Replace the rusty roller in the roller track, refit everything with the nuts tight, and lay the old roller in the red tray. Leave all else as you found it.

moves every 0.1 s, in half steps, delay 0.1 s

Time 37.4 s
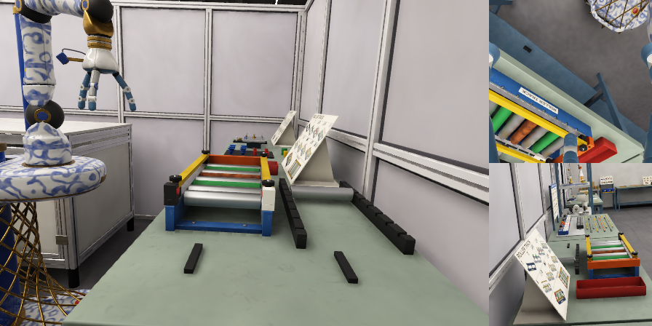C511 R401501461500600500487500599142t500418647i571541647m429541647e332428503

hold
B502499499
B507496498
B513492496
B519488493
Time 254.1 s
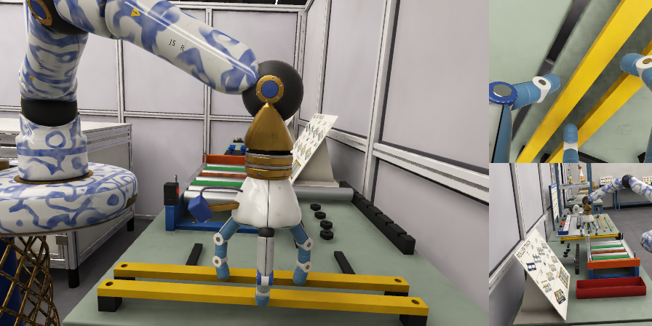C511 R508554340499600495505505600080t500479646i554531646m447531647e436462365

R500394511500504500500
R500398526500508500500
R502428559502520501500
R505458590504530501500e497462535
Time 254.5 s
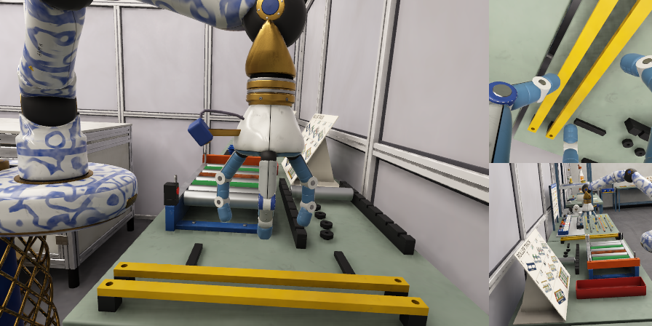C511 R508532342500600494508506599080t500479646i554531646m447531647e432452370

R507484606504536501500
R507498611504538500500
R505502610504538500500
R504502612504538500500
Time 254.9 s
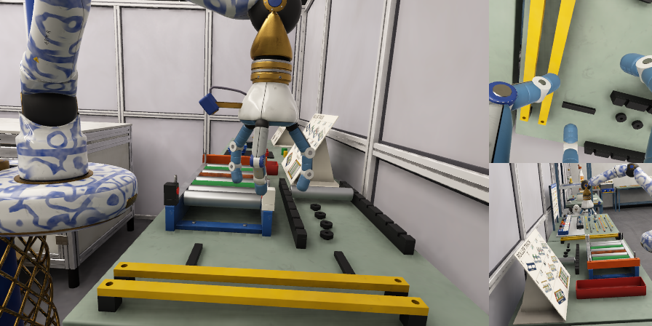C511 R509527364499600496534504594080t500479646i554531646m447531647e432444379

R506504613504538500500
R505504610504538500500
R505502610503538499500
R506502613503538499500e511486541
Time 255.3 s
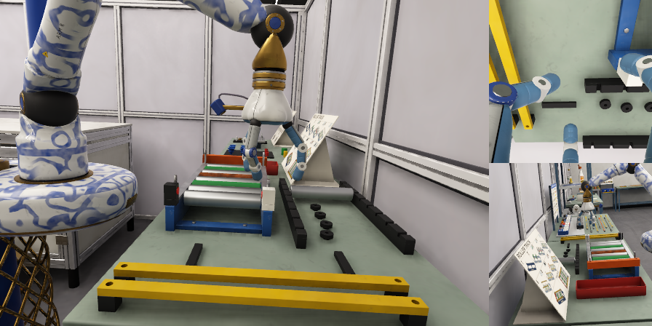C511 R510528388499600499560502580080t500479646i554531646m447531647e434438390

R506502614503538497500e512490539
R504502612503538497500
R504502612503538497500
R504502612503538499500
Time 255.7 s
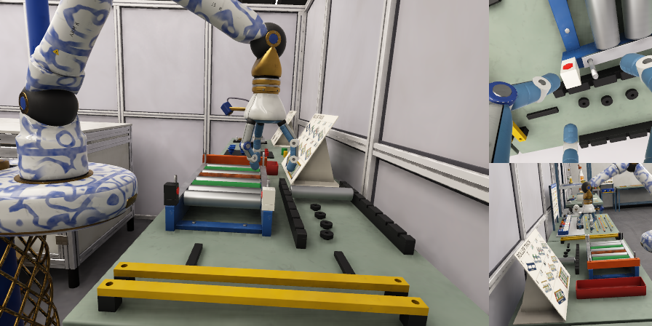C511 R512528413500600500580500559080t500479646i554531646m447531647e437436400

R505504610503538499500
R505504610503538497500
R505502610503538497500
R504502612501538496500
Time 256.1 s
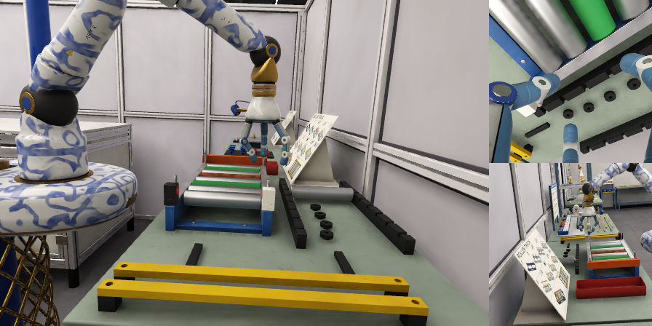C511 R513529438502600500594498533080t500479646i554531646m447531647e441435412

R503502609501538496500
R504502603501536496500
R503502583501528498500e518518542
R503502562501520498500
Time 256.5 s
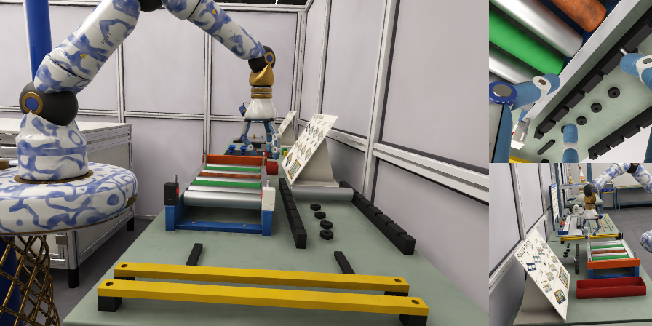C511 R514530462505600500600496505080t500479646i554531646m447531647e445438425

R503500531503512499500
R501498509
hold
hold
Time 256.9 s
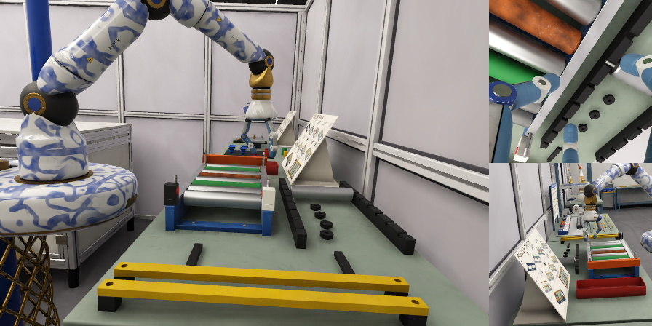C511 R515530470505600500600495495080t500479646i554531646m447531647e447440429

R500500500
R500510500e500510500
R500526500e500526500
R500540500e500538500
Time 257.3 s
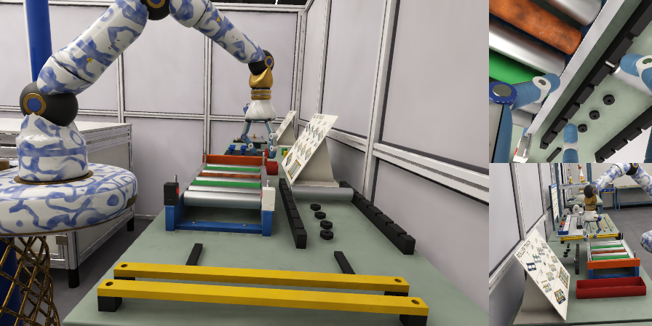C511 R515531470505600500600495495080t500479646i554531646m447531647e447441429

R500548500e502544501
R500548500e502544501
R500542500e500542500
R498528499e496536500
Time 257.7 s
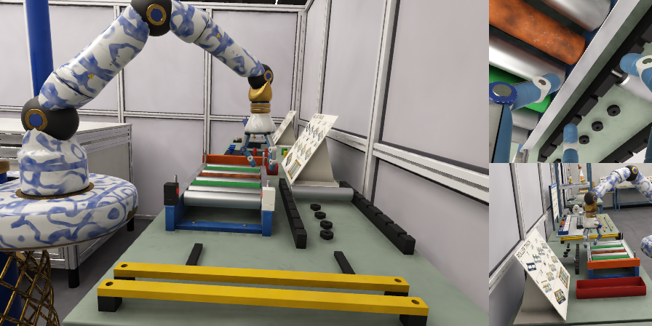C511 R515541470505600500600495495080t500479646i554531646m447531647e447450429

Re496518500
R500500500
hold
R500502500
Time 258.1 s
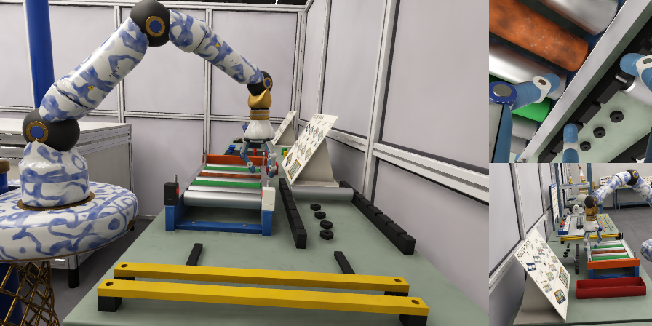C511 R515544470505600500600495495080t500479646i554531646m447531647e447454429

hold
Rt500506501i501501500m498501500
Rt500508501
Rt500508500
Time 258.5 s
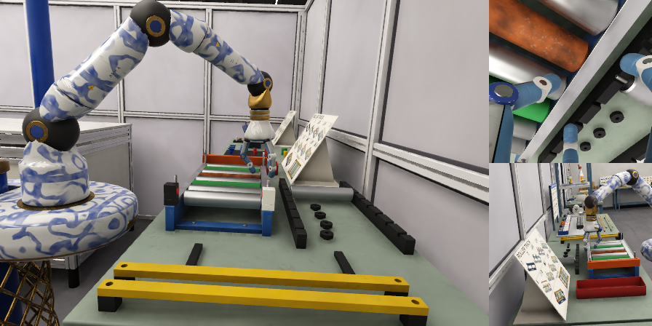C511 R515544470505600500600495495079t500482647i554531646m446531647e447454429

Rt500511497
Rt500511496
Rt500509497
hold
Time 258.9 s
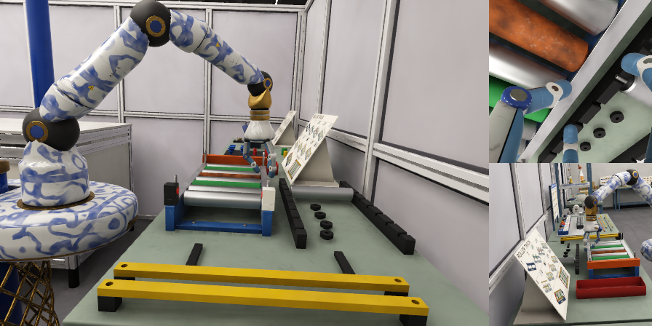C511 R515544470505600500600495495072t500494644i554532646m445532647e447454429

hold
hold
hold
R500514500
R499530497
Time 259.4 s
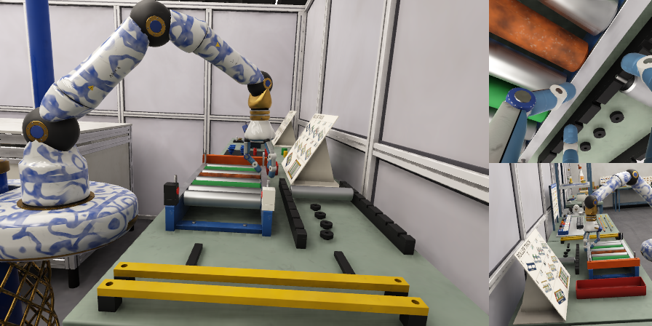C511 R515545470505600500600495495070t500497643i554532646m445532647e447454429

R499532497
R499526497
R498522499
R500518500
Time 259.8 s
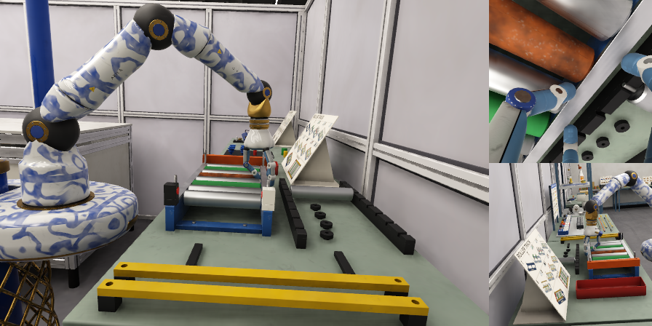C511 R515551470505600500600495495070t500497643i554532646m445532647e449456430

Ri501499501m500499500
Ri501498501m501498500
Rt500498502i501497502m501497501
Rt500497502i500496501m501496500
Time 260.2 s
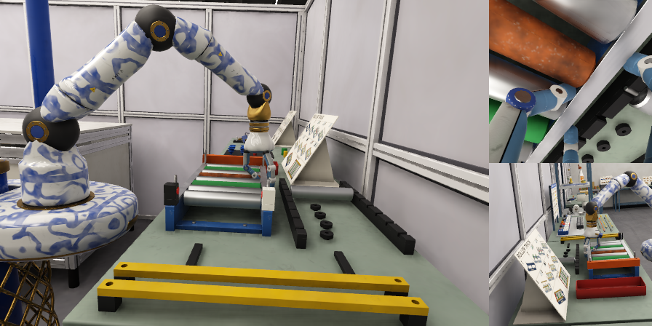C511 R515553470505600500600495495071t500498643i555533647m445533646e449457430

R500502500t500496503i500495501m502495501
R502502501t500495503i499495500
R503500499i499496499
R503500499t500497501i501499498
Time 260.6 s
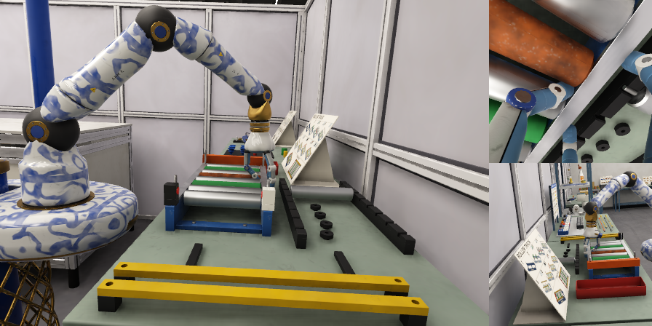C511 R515553470505600500600495495071t500495646i555530647m445530647e449457430

R504500500
Rt500505496i500503500m499503499
Rt500508494m498506498
Rt500511492m499504499
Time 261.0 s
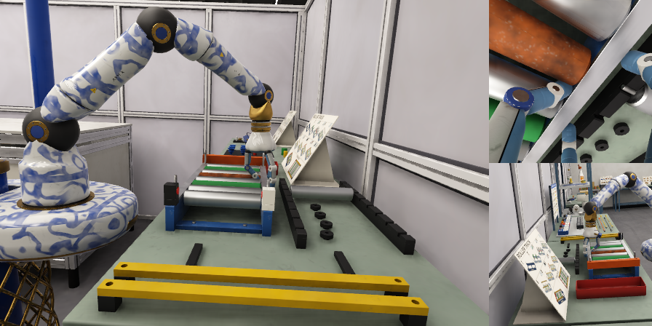C511 R516553470505600500600495495072t500494645i556531646m446530647e450457430

Rt500510494i499500500m500501500
Rt500502500i493496501m508494501
Rt500502501i491494501m509494501
Ri491494501m509494501
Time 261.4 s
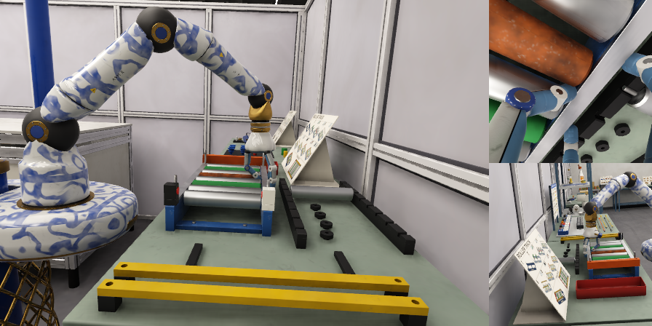C511 R516553470505600500600495495067t500498643i553531647m448531647e450457430

Rt500501501i491494500m509494500
Rt500500501i491493500m508493500
R501502498i492492500m508491500
Ri493491500m507490500
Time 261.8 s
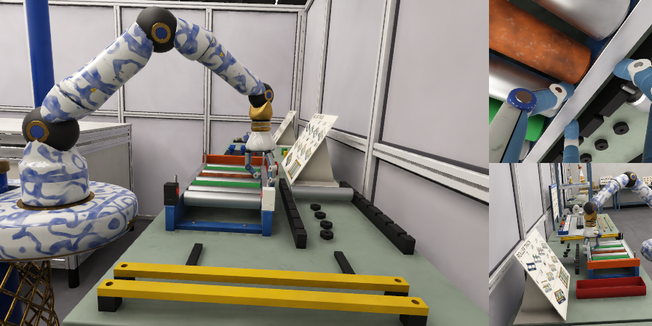C511 R516553470505600500600495495057t500496646i545528647m455528647e450457430

Rt500502498i494491499m505490499
Rt500503496i496491499m504490499
hold
hold
hold
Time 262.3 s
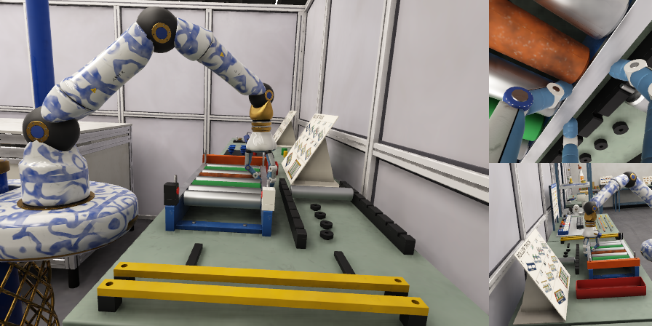C511 R516553470505600500600495495055t500493645i543525647m457525647e450457430

hold
R498500499
R500498500
R500492500
R500488500
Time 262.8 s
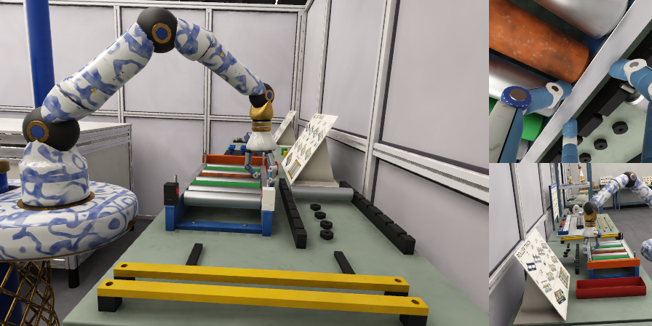C511 R517553470505600500600495495055t500493645i543524647m457524647e450458430

R500484500
R500484500
hold
hold
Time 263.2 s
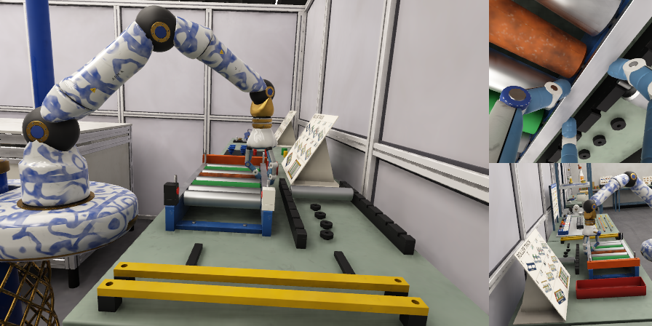C511 R517550470505600500600495495055t500492645i543524647m456523647e449457430

hold
R499496502498500499500
R501494503
hold
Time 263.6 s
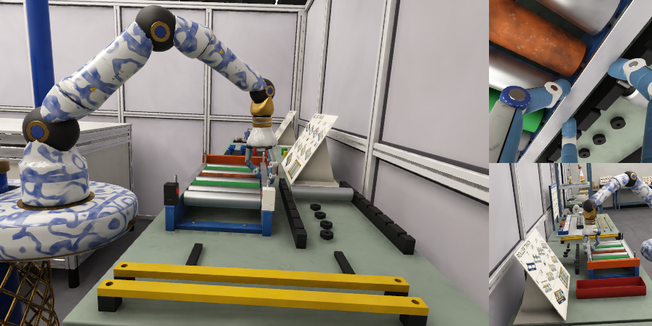C511 R517549470505600499600495495055t500492645i543524647m456523647e449457430

hold
hold
R500494500
R500480500e502484494
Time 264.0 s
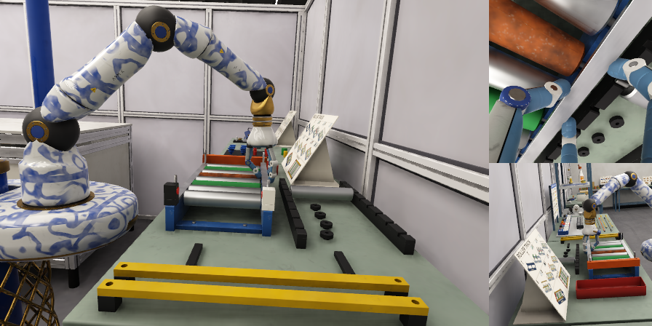C511 R517549470505600499600495495055t500492645i543523647m456523647e449457430

R498468499e502468494
R499466497e501464498
R500476500e500476500
R500488500e500490500
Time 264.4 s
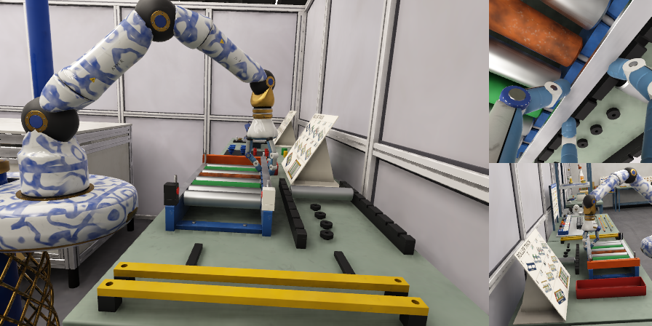C511 R517543470505600499600495495055t500491645i543523647m457523647e449451430

Re500498500
hold
hold
hold
R500492500e499492502
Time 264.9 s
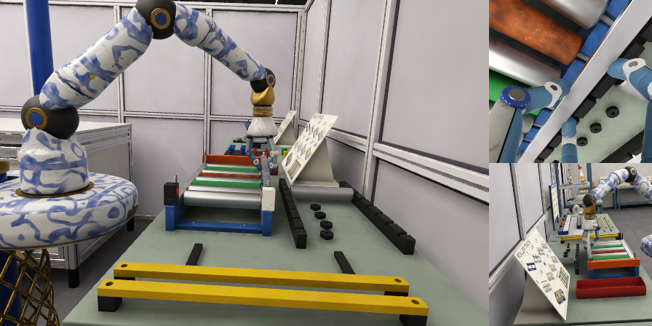C511 R517542470505600499600495495055t500491645i543523647m457523647e450450430

R500478500e499478502
R500466500e500466500
R498464499e500464500
R498474499e500474500
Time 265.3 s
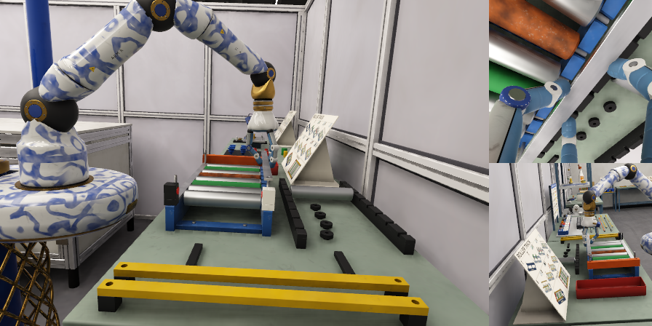C511 R517537470505600499600495495055t500491645i543523647m457523647e449446430

R500488500
hold
hold
hold
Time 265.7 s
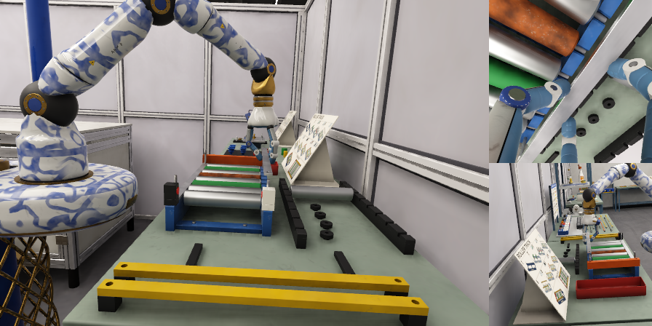C511 R517535470505600499600495495055t500491645i543523647m457523647e450443430

R500486494500496500500
R500476485500492500500
R496480466500482500500
R494492446500472500500
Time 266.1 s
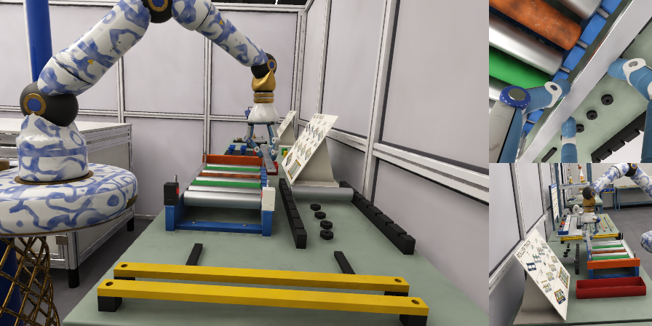C511 R517532468505600499600495500055t500491645i543523647m457522647e449442429

R492498428500464500500
R492498417500458500500
R493498411500456500500
R494498409500454500500
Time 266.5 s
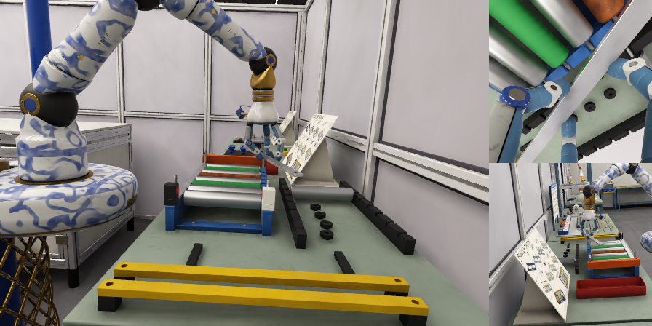C511 R515531451505600501596494529055t500491645i543523647m457522647e445438419

R493498411499454502500
R492498408497454501500
R493498411498454499500
R493498411500454500500e482504443
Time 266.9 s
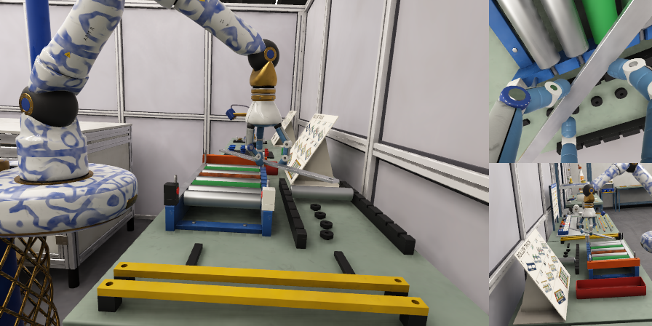C511 R513531432505600503580495560055t500491645i543523647m457522647e440436407

R492500408500454500500e485508442
R494500409498456499500e484508448
R493498411498454499500
R493498411500454500500
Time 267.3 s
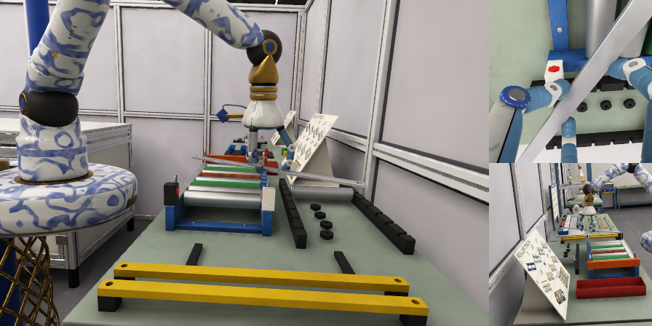C511 R512531412504600504554494584055t500491645i543523647m457522647e436437395

R492500408499454502500
R493500411497454501500
R492510417498458499500
R494522424498462499500
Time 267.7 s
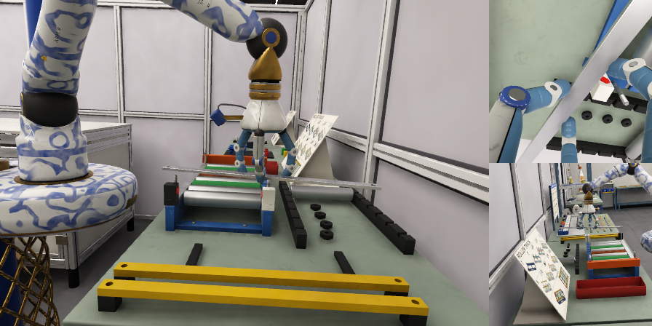C511 R510532392501600505522495597055t500491645i543523647m457522647e433441385

R496544445498472499500
R499562470500484500500
R498572488500494500500
R500572496
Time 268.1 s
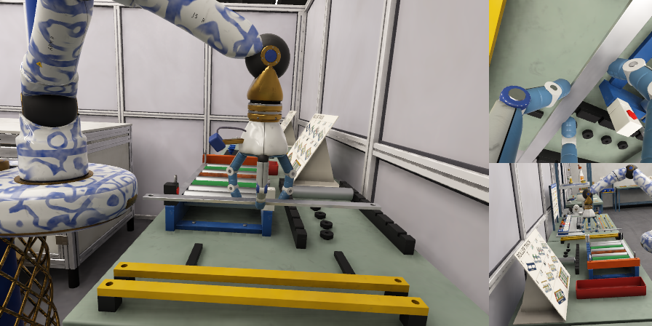C511 R509543382500600506504494600055t500491645i543523647m457522647e434447377

R500566500e517530485
R499556502
R499544502
R500528500
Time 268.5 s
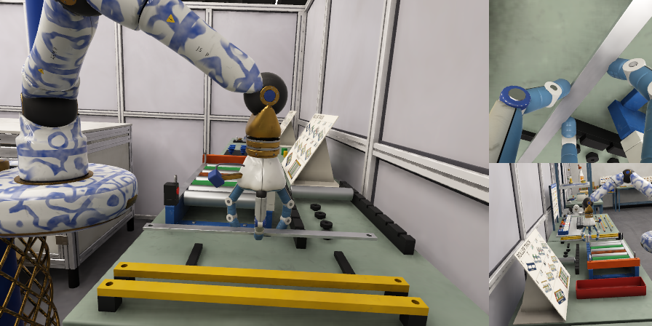C511 R509557382500600506504494600055t500491645i543523647m457522647e438454374

R500514500
hold
hold
hold
hold
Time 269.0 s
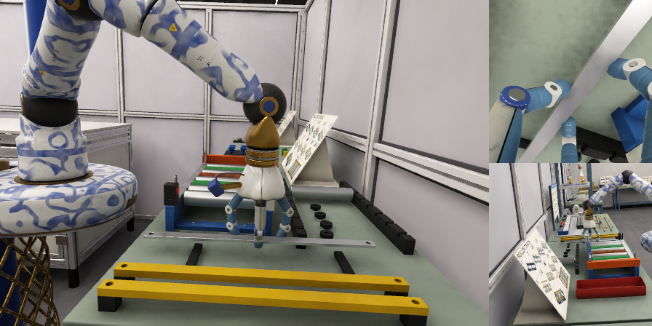C511 R509560382500600505504495600055t500491645i543523647m457522647e439456373

R500508500
R500518500499500502500
R500520500
R500516500
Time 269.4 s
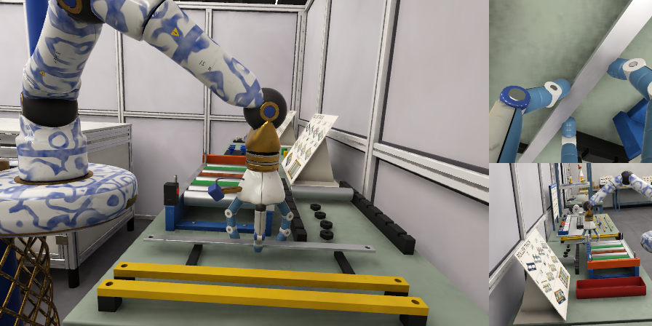C511 R509563382499600505504495600055t500491645i543523647m457522647e440457373

R500510500
R500508500
hold
hold
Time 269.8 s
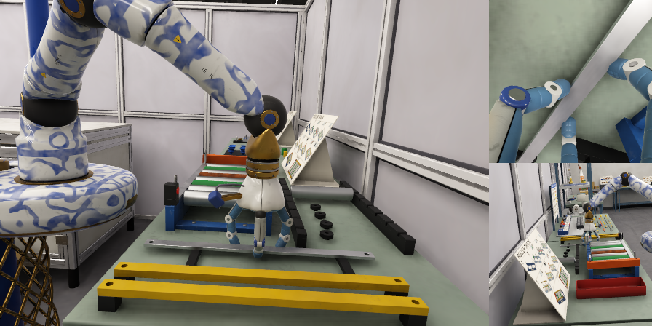C511 R509565382499600505504495600055t500491645i543523647m457522647e441458373

hold
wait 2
Rt500494503i509505500m491505500
Rt500492504
Rt500490504i510505500m490505500
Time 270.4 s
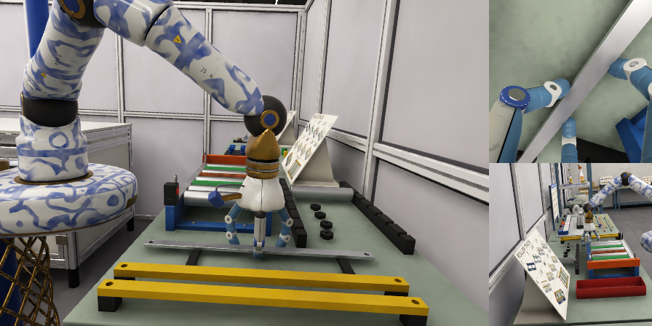C511 R509565382499600505504495600060t500489647i546525647m454524647e441458373

R500500500t500496501i509506499m491506499
Rt500503498i504503499m496504499
Rt500508496i501502500m499502500
Rt500506498i498500500m502501500
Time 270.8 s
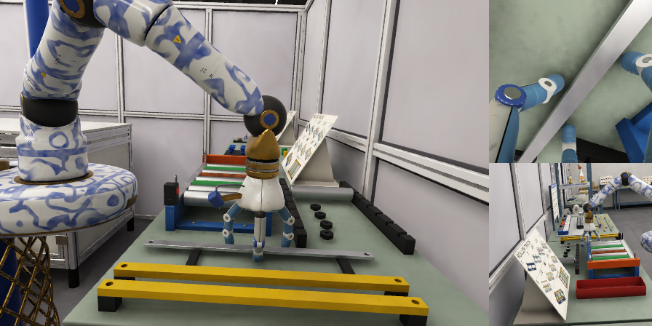C511 R509565382499600505504495600078t500485648i555530647m445530646e441458373

Rt500502499
Ri499500500
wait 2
R500474500
R500444500
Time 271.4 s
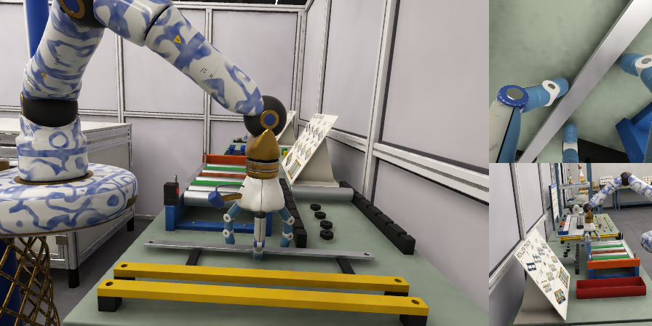C511 R509565382499600505504495600074t500489646i554531647m446531647e441458373

R500416500
R500400500501498503500
R499392502
R494394509502496501500
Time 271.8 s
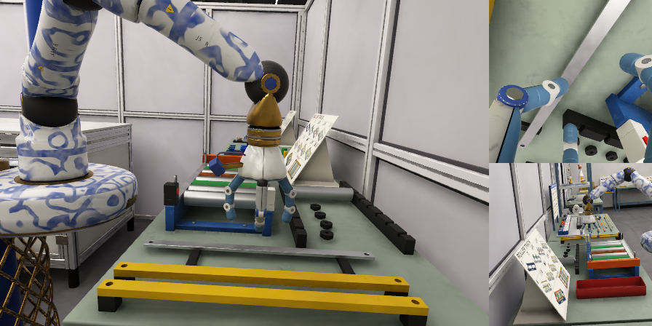C511 R509548382499600505504495600074t500489646i554531647m447531647e436450376

R485408533500484500500e469460518
R472428560500470500500
R462462584499458502500
R457490597499452502500
